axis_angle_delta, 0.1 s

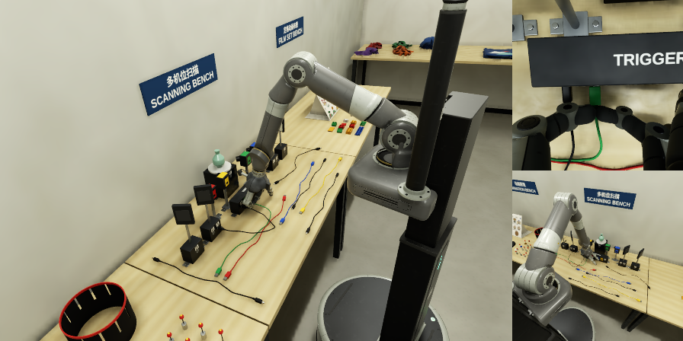R 597 189 34, 21 8 -98, 17 -99 -5, 0, tips 0 -14 158, 30 117 163, 0 8 160, -30 112 167. Base. Camera -272 1027 956, 60 -60 -52, -74 -67 -8

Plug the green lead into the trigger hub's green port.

position: 1.8 0.3 0.1; rotation: 0.42 -0.61 -0.67 0.5; thumb: 0.0 0.7 -0.4; index: 0.0 0.0 0.0; middle: 0.0 -1.0 -0.6; ring: 0.0 -0.2 0.1
base: 0.0 0.0 0.0
